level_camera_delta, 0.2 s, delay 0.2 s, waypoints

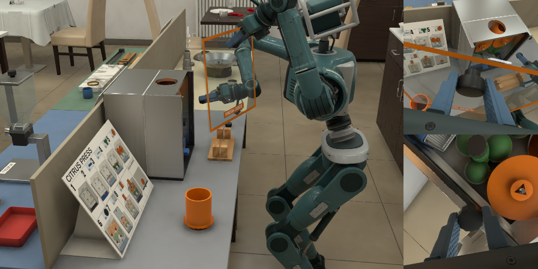R 2 702 1888, -96 26 12, -25 -55 -79, 31. L 97 361 1467, -60 67 44, 59 1 81, 35. Base. Camera 1685, 0 41 91, 100 1 0

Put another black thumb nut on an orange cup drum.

R480479456508498517469 L500499500500500500465 B500500500
